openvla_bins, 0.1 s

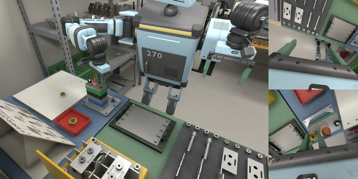R -170 -31 815, -3 79 61, -69 -46 56, 27. L 321 -44 577, -4 79 61, -91 -28 31, 110. Base. Camera 648, 3 -79 -61

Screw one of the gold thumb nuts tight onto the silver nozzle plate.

128 128 128 127 161 153 0 128 128 128 128 128 128 255 128 128 128
